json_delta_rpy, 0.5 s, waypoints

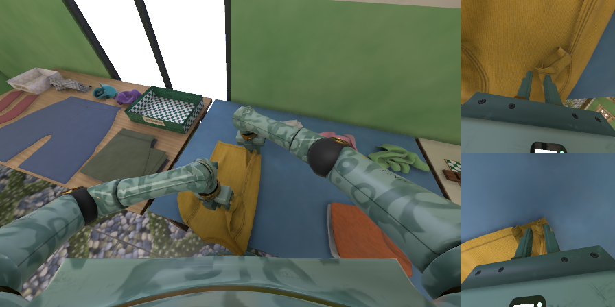R 556 -111 804, 2 -30 -96, -30 -91 28, 24. L 306 27 810, -9 -26 -96, -29 -92 27, 24. Base. Head 0 54. Camera 137 0 1370, 58 0 -81, 0 -100 0

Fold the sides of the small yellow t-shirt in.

{"right": {"position": {"x": 9.8, "y": 30.0, "z": 15.4}, "rotation": {"roll": 11.4, "pitch": -3.9, "yaw": 0.2}}, "left": {"position": {"x": 12.8, "y": 32.7, "z": 15.7}, "rotation": {"roll": 11.2, "pitch": -3.7, "yaw": -0.3}}}
